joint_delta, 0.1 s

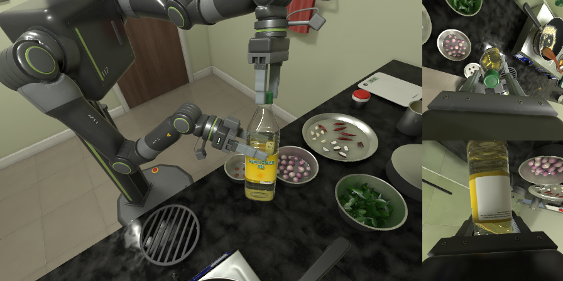R joints 17 -1 113 -15 -58 -15, 641 -240 225, 94 -15 -31, 0 90 -43, 75. L joints 95 -14 21 35 -92 -164, 645 -188 349, 0 -41 -91, -38 -85 38, 60. Torso joints 775. Camera 643 -629 664, -22 66 -72, 97 20 -12

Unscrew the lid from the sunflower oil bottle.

R499499502498502497490 L498500504499498501492
